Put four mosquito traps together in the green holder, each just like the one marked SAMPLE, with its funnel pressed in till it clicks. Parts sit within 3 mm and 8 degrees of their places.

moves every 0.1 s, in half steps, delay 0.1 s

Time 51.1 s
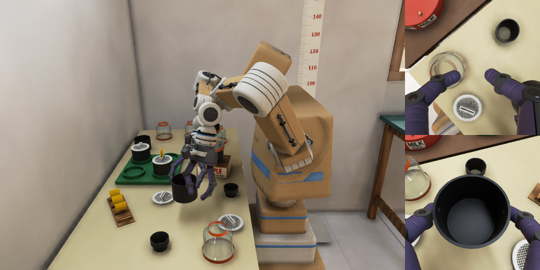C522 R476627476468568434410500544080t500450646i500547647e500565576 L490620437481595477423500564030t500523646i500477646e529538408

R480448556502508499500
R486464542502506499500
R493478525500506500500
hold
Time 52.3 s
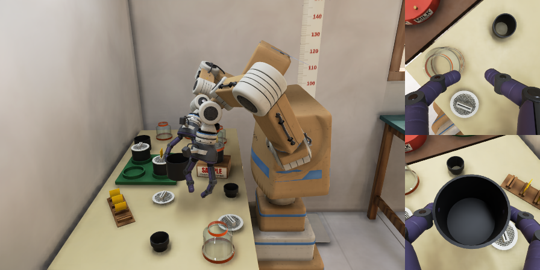C522 R473619495464568436413500549080t500450646i500547647e503560594 L491620445481595477423500563030t500523646i500477646e530537418

B498448500
B498449500
B498455501
B499466501
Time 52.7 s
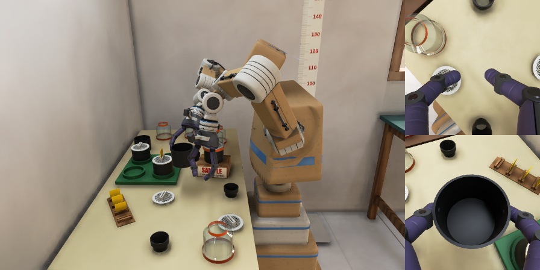C522 R475619517465568436413500548080t500450646i500547647e505560615 L493620468481595477423500563030t500523646i500477646e533538438

B500481500
hold
hold
hold
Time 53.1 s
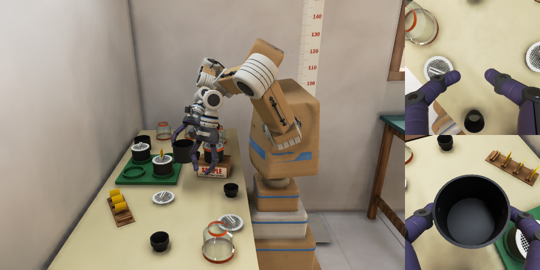C522 R475619521465568436412500548080t500450646i500547647e505561619 L493620472481595477423500563030t500523646i500477646e533538443

hold
hold
hold
hold
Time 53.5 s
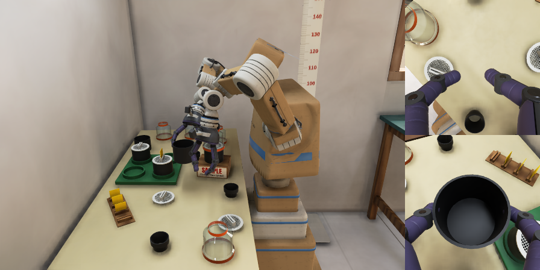C522 R475619521465568436413500548080t500450646i500547647e505560620 L493620472481595477423500563030t500523646i500477646e533538443

R500486513500504500500 L501500496498492499500
R494474527500508500500 L500504487497482497500
R484468549500512500500 L503518468497476497500
R475470568500514500500 L505532448495474497500
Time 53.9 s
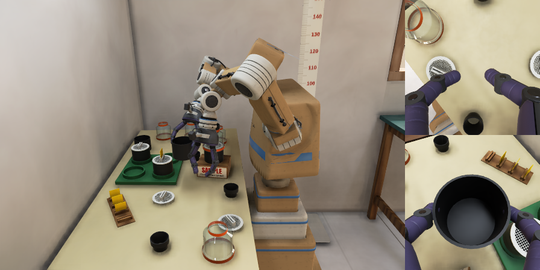C522 R473615527461568438415500553080t500450646i500547647e507558624 L493622468485595474416502554030t500523646i500477646e531539443

R469476585500516500500 L516548437491464497500e478524488
R463484597500518500500 L526560442486454496500e473514506
R462492601500518500500 L536562460484450496500e459512525
R462502603500518500500 L546562478480448498500e444518536
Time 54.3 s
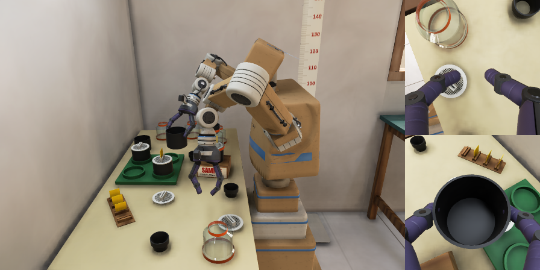C522 R465612546454568443423500563080t500450646i500547647e510557639 L498635455499593463404509525030t500523646i500477646e525543443

R462516601502520499500 L549560496479446500500
R463528599502520499500 L551556510476446503500
R467546592500520500500 L552554520474448504500
R471560578500518500500 L548548527474452504500
